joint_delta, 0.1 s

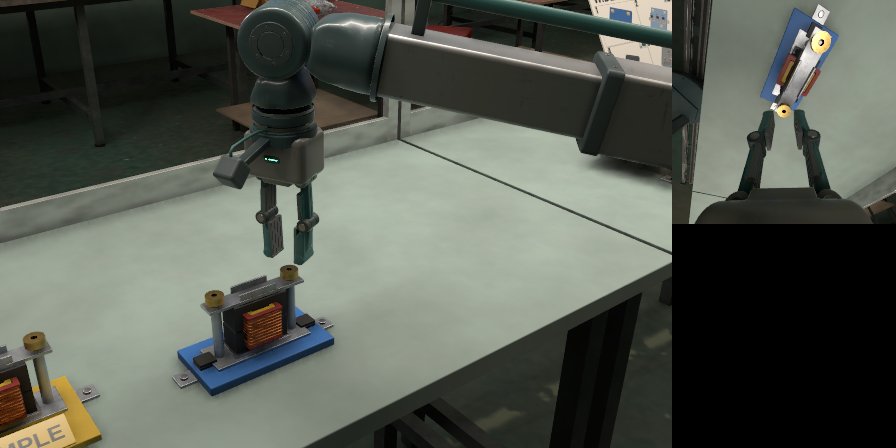R joints 11 99 178 178 0 -99 107, 842 -149 924, 0 0 -100, 89 -46 0, 25. Torso joints 528. Base. Camera 789 571 1303, 0 -90 -44, -100 0 0

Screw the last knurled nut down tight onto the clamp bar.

R500531505505500469500540 B500500500
